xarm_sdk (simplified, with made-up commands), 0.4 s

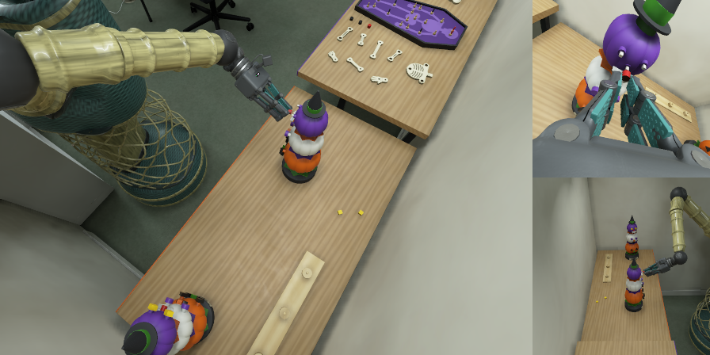R 775 -174 309, 76 -39 -51, -30 -92 24, 11. Base. Camera 809 -649 947, -7 38 -92, 99 15 -1
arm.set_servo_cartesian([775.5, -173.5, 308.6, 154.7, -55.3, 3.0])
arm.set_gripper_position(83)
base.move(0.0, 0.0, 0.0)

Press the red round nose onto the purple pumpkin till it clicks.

arm.set_servo_cartesian([779.9, -174.7, 308.5, 154.5, -54.8, 3.2])
arm.set_gripper_position(50)
